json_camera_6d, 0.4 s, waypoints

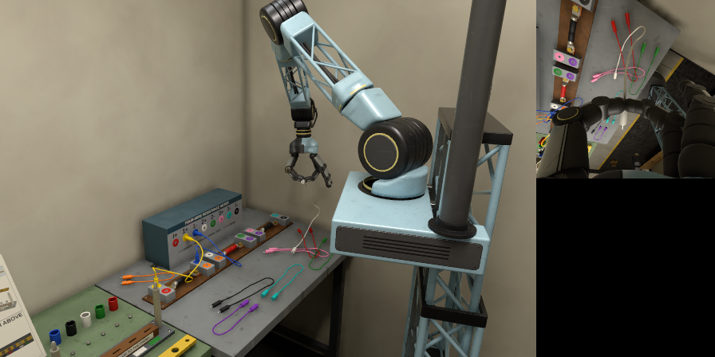R 145 11 1681, 4 98 19, 98 0 -21, 0, tips 0 -12 158, 30 95 176, 0 7 160, -30 96 176. Base. Camera 832, 1 -95 -32
{"arm": {"position": [0.145, 0.011, 1.681], "rotation": [0.210, -0.192, 0.959, 0.977, 0.003, -0.214], "gripper": 0.000, "thumb": [0.000, -0.012, 0.158], "index": [0.030, 0.095, 0.176], "middle": [0.000, 0.007, 0.160], "ring": [-0.030, 0.096, 0.176]}, "base": [0.000, 0.000, 0.000]}

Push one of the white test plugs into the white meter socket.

{"arm": {"position": [0.148, -0.111, 1.653], "rotation": [0.210, -0.192, 0.959, 0.977, 0.003, -0.214], "gripper": 0.000, "thumb": [0.000, 0.008, 0.143], "index": [0.030, 0.095, 0.176], "middle": [0.000, -0.024, 0.134], "ring": [-0.030, 0.095, 0.176]}, "base": [0.000, 0.000, 0.000]}
